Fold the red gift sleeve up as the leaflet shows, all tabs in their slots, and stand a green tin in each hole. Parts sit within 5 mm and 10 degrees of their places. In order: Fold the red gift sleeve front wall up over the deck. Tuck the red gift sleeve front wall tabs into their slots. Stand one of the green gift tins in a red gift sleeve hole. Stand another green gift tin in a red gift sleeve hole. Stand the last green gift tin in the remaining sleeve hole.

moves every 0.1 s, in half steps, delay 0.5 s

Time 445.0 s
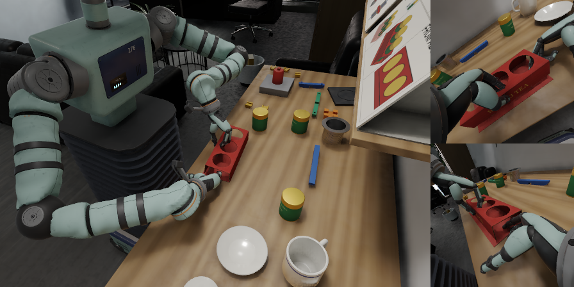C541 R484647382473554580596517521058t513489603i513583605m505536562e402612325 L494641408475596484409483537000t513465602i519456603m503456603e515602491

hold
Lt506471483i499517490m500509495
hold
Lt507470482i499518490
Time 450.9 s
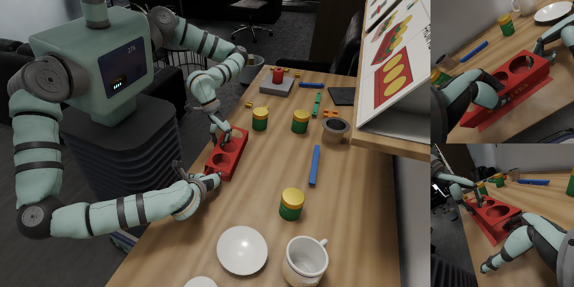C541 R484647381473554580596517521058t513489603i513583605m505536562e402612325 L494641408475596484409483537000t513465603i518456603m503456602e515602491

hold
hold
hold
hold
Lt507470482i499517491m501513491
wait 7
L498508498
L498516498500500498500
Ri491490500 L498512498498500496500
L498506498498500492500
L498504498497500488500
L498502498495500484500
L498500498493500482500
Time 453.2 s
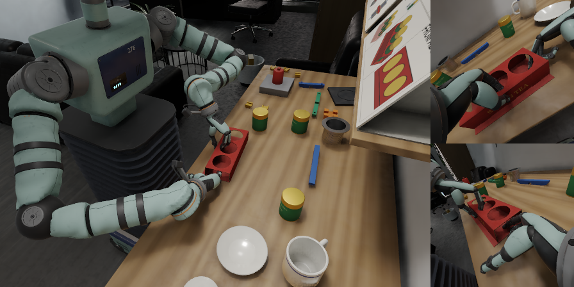C541 R484647381473554580596517521058t513489603i513583605m505536562e402612325 L494644408483597481408491538000t513465603i516457603m504457602e514605491

hold
L500502498504498506500
L500504498507498512500
L500504498504500510500t506470482i500516492
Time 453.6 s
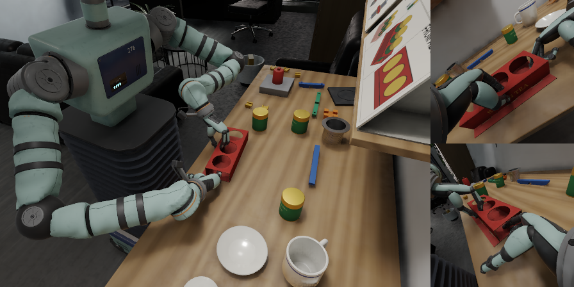C541 R484647381473554580596517521058t513489603i513583605m505536562e402612325 L494644408495597476408504538000t513465603i516456603m504457602e512608492

L500504498502500506500
hold
hold
hold
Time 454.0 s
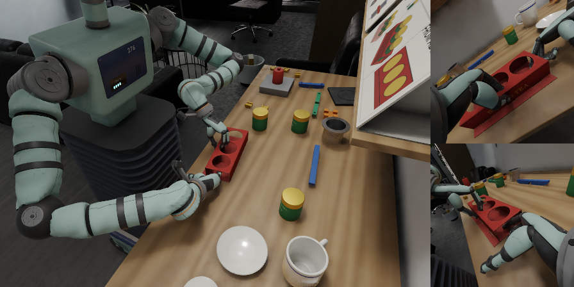C541 R484647381473554580596517521058t513489603i513583605m505536562e402612325 L494644408494597477407503537000t513465603i516457603m504457602e512608492

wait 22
R490512498
R488510495
R487508489i492489501
R487508487
R489508487
R489508487 Lt504476488i499512494m500510493
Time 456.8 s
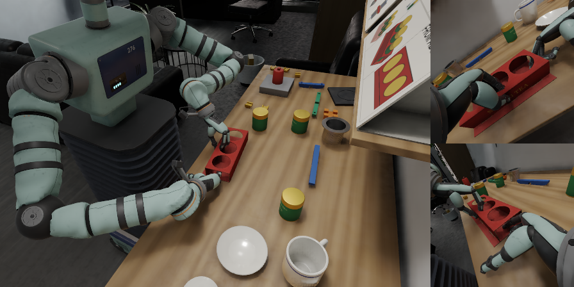C541 R484647381473554580596517521058t513489603i513583605m505536562e402612325 L494644408490597478407500537000t513465603i518457603m504457602e512608492

Lt501491497i499504498m500504498
Ri492493499 Lt500501500i500499500m500499500
Ri492494499 Lt500501500i501499500
Lt500501500i501498500m500498500
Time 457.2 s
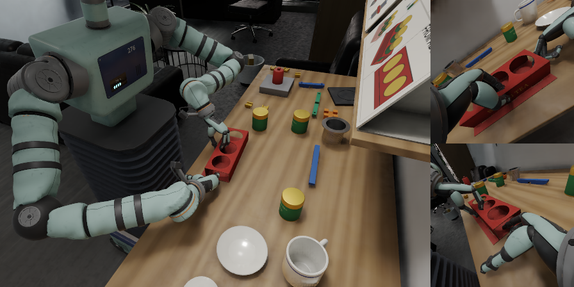C541 R482647380472554580596518522057t513489603i513581606m505536562e401611324 L494644408490597478407499537000t513465603i518457603m504457602e512608492

Lt500502499i500498500m500498500
Ri493496499 Lt500506500i500493501m500493501
Lt500513500i500488501m500487502
Lt500511501i500489501m499489502
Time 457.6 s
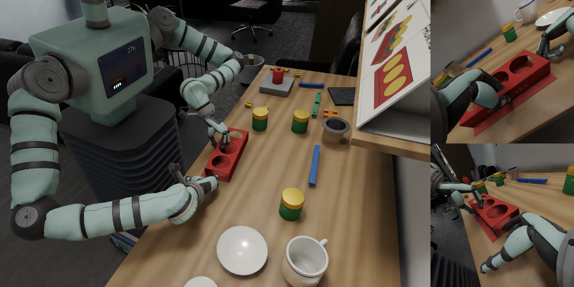C541 R482647379471553580596519522057t513489603i512580606m505536562e401611324 L494644408490597478407500537000t513466603i517456603m504456602e512608492

Li500493501m499493502
Ri494496500 Lt500503501i500497501
Ri494495500 Lm500499501
Li500499500
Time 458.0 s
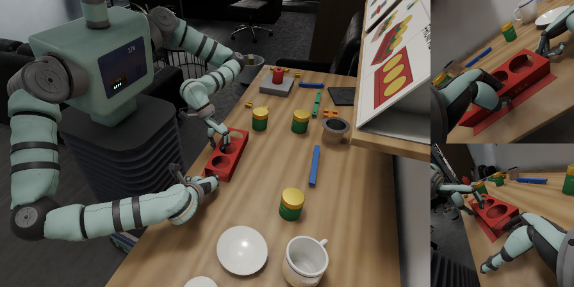C541 R482647378471553580596519522056t513489603i512579606m505536562e401611323 L494645408490597478407499537004t513469603i518453604m504453602e512608492

Lm500499500
hold
hold
Ri495496500
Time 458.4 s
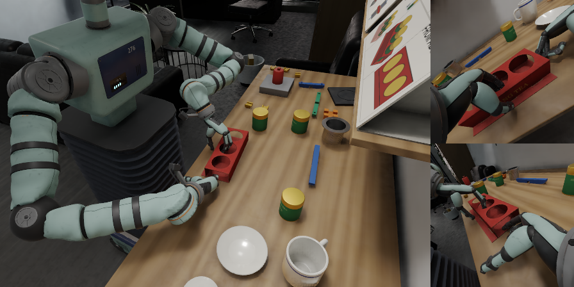C541 R482647378471553580596519522056t513489603i512579606m505536562e401611323 L494645408490597478407499537026t513480604i518442605m503442605e512608492

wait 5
Ri494497499
hold
hold
Ri494497500
hold
hold
hold
hold
Ri494498499
hold
hold
Ri494499499
hold
hold
Ri494498500
hold
hold
hold
hold
Ri494499499
hold
Ri494500499
Ri494500499
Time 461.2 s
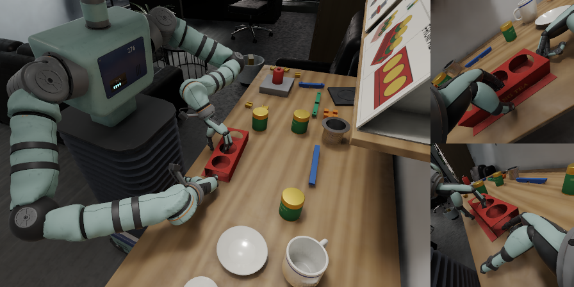C541 R481647378471553580596519522056t513489603i513579606m505536562e400611323 L494645408490597478407499537027t513481604i518441605m503441605e512608492

hold
Ri494500499
hold
Ri493501499
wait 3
Ri493501498
Ri493502498
L500496500
L504488498
L508478498
R498500500498500502500 L508464498
R498490494498500500500 L504448500
R489476473498500500500i494501499 L500428500e521458483
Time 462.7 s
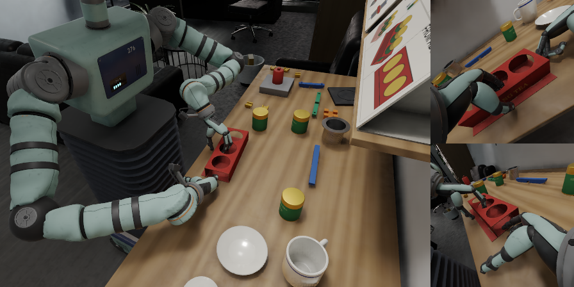C541 R481647378471553580596519522057t513489603i513580606m505536562e400611323 L494645408490597478407499537027t513481604i518441605m503441605e512608492

R480460453 L502416502t500503500i500497500m500497500e527442481
R478440457i502505499 L520416509504500500500t500509500i500491500m500492500e526438499
R487420473i503507499 L545428518506502498500t500514500i500486500m500486500
R501406488496502500500 L569458529506502498500t500517500i500483500m500483500
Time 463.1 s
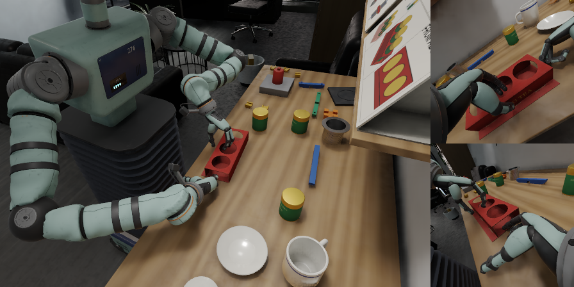C541 R481647378472554580596518522057t513489603i511580605m505536562e400611323 L496639407490597478407499537027t513481604i518441605m503441605e514606491

R518406495492504498500 L590486538508502498500t500516500i500485500m500485500
R542432492482506497500i501501500 L600496541508502496500
R561462485472508497500i501500500 L600498539508502494500t500505500
R569482481468510496500 L598500537508502496500
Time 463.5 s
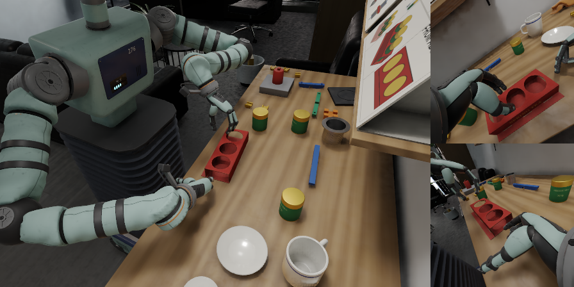C541 R478637369472554579596518522059t513489603i510584604m505536562e396604319 L499622408491597480407499538037t513485605i518436605m503436605e519595489

R571492480468512494500 L596498537508502496500
R571496482468512494500 L596498539508502494500
R571498482466512494500 L596496537508502494500
R571498482466514494500 L594498537508502496500
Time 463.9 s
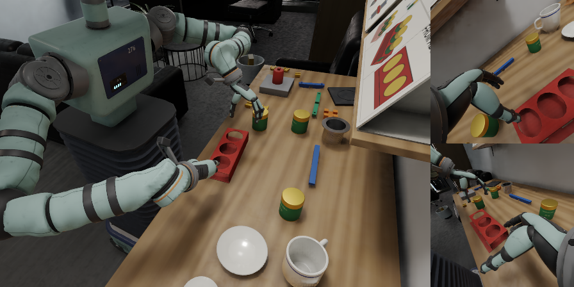C541 R482621367475561575597518517061t513489603i512589604m505536562e399593315 L517619415492599485408499539069t513502605i518419605m503420605e520589502

R571498482466514494500 L596498537508502494500
R569498481466512494500 L594498537508502494500
R569498483466512494500 L588502536508502496500
R571500482464512494500 L559522523506500496500
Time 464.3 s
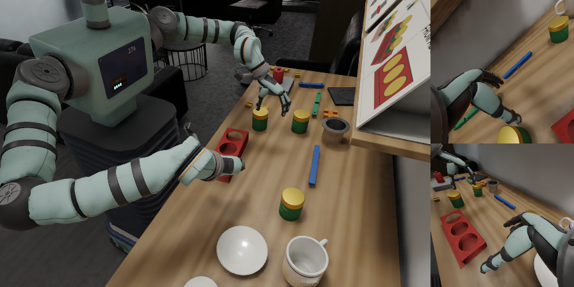C541 R501619361483580558598518504061t513489603i513589604m505536562e412587316 L542619424495600492409499541072t513503605i518418605m503419605e518586511

R571500482464512494500 L527538511
R569500483466512492500 L508528504
R567500483466512492500
R557500485470510493500
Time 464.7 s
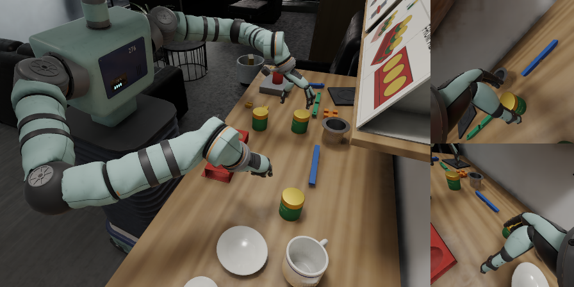C541 R517620356491592537599513490061t513489603i513589604m505536562e425583320 L564619433498600498410499543072t513503605i518418605m503419605e518584514

R544500490478506495500
R522500495488504497500
hold
hold
